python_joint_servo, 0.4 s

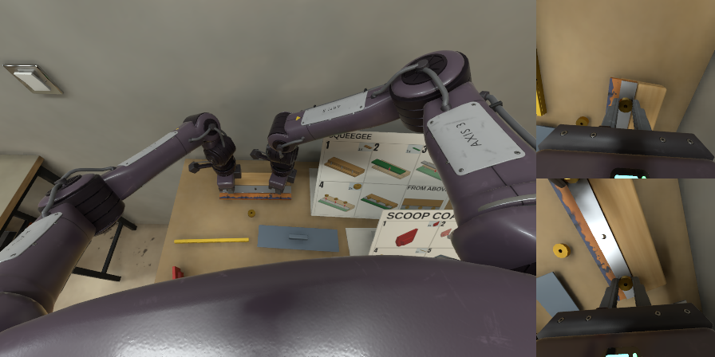R joints 85 15 -128 79 -50 2 -86, 480 -103 883, 0 0 -100, 89 -46 0, 25. L joints 54 14 -72 59 -77 -34 32, 506 66 883, 0 0 -100, 100 -7 0, 23. Torso joints 891. Base. Head -8 60. Camera 123 -9 1584, 49 -7 -87, -14 -99 0
right.servo_j([1.477, 0.268, -2.242, 1.377, -0.872, 0.031, -1.505])
right.gripper.move(0.025)
left.servo_j([0.944, 0.240, -1.264, 1.038, -1.337, -0.585, 0.566])
left.gripper.move(0.023)
torso.move(0.891)
base.move(0.000, 0.000, 0.000)
head.move(-0.142, 1.048)

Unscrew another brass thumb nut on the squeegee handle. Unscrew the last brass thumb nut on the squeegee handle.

right.servo_j([1.496, 0.255, -2.272, 1.385, -0.851, 0.046, -2.352])
right.gripper.move(0.013)
left.servo_j([0.855, 0.211, -1.079, 1.008, -1.380, -0.734, 1.349])
left.gripper.move(0.013)
base.move(0.000, 0.000, -0.001)
head.move(-0.144, 1.047)
